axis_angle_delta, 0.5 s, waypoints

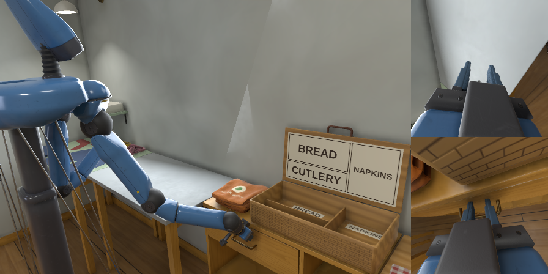R 550 -523 746, 68 19 -71, 0 -97 -26, 26. L 425 268 931, 57 0 -82, -82 0 -57, 40. Base. Camera -355 -1269 1547, 65 71 -27, 72 -69 -7

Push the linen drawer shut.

right position: -1.0 0.0 0.5; rotation: -0.26 -0.96 -0.08 0.4; gripper: 3.2
left position: 0.1 -0.1 -0.1; rotation: 0.25 0.97 0.01 0.1; gripper: 3.9
base: 0.1 0.0 0.1
